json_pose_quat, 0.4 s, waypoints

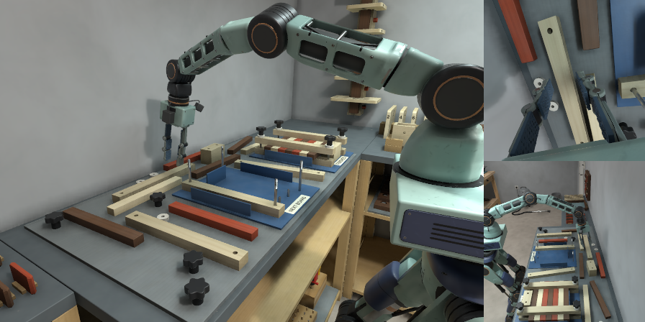R 750 -130 91, 20 -3 -98, -97 10 -20, 44. Base. Camera 143 646 401, 40 -86 -32, -91 -42 0
{"arm": {"position": [0.750, -0.130, 0.091], "rotation": [0.065, -0.666, 0.739, -0.075], "gripper": 0.044}, "base": [0.000, 0.000, 0.000]}

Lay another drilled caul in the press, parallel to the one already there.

{"arm": {"position": [0.762, -0.132, 0.038], "rotation": [0.071, -0.664, 0.740, -0.080]}}
